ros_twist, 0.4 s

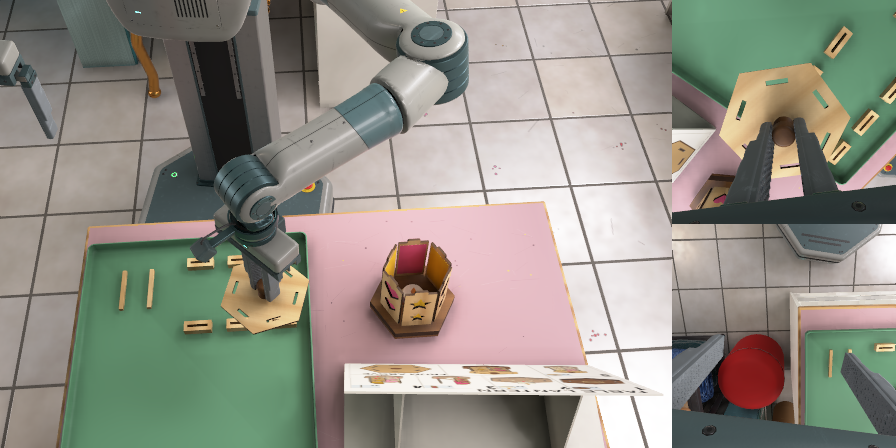R 495 -168 1148, 0 0 -100, 0 100 0, 128. L 665 262 1006, 1 0 -100, -58 -82 0, 22. Base. Camera 1227 446 2055, -55 -7 -83, -11 99 -1

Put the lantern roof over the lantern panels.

right_twist: {linear: {x: 0.000, y: 0.002, z: 0.000}, angular: {x: 0.00, y: 0.00, z: 0.00}}
right_gripper: {position: 0.128}
left_twist: {linear: {x: -0.086, y: 0.259, z: 0.029}, angular: {x: 0.00, y: 0.00, z: -0.34}}
left_gripper: {position: 0.010}
cmd_vel: {linear: {x: 0.000, y: 0.000}, angular: {z: 0.000}}
